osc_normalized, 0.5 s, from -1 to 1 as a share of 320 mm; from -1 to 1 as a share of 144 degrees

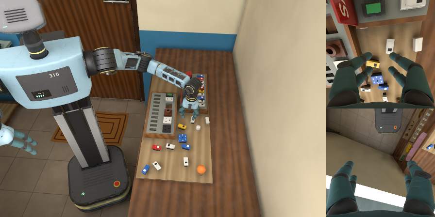R 379 -130 428, 0 0 -100, 0 100 0, 112, tips 19 -66 131, 19 66 131, -19 66 131, -19 -66 131. L 163 620 96, 0 -2 -100, 49 87 -2, 37, tips 18 27 131, 19 -26 131, -19 -27 131, -19 27 131. Base. Camera 926 226 1132, -62 20 -76, 30 95 0

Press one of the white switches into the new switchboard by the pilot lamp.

[0.000, 0.000, 0.000, 0.000, 0.000, 0.000, -1.00, 0.000, 0.000, 0.000, 0.000, 0.000, 0.000, 0.000, 0.000, 0.000, 0.000, 0.000, 0.000, -0.010, 0.041, -0.033, 0.001, -0.002, -0.001, 0.35, 0.000, 0.000, 0.000, 0.000, 0.000, 0.000, 0.000, 0.000, 0.000, 0.000, 0.000, 0.000, 0.000, 0.000, 0.000]
